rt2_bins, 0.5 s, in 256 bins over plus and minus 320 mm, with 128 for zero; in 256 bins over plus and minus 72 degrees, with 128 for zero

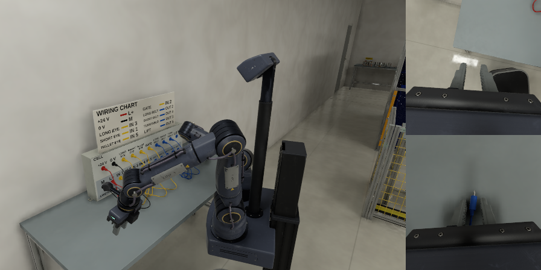R 384 -657 17, -10 -70 -71, -99 14 0, 26. L 407 408 255, 37 -8 -93, -21 -98 0, 26. Base. Camera -48 1029 890, 24 -90 -37, -96 -26 2

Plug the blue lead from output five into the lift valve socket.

0 128 128 128 128 128 128 255 128 128 128 128 128 128 194 128 128 128
